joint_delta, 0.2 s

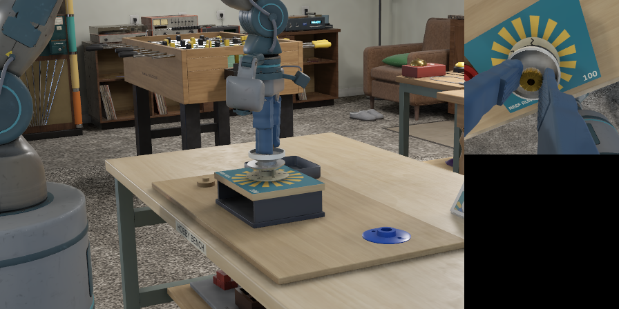R joints 3 24 111 0 46 -141, 523 -22 144, -1 0 -100, -67 -74 1, 24. Torso joints 145. Camera -70 -1352 460, 36 91 -22, 93 -37 -4

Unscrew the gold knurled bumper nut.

R502504494500502327476
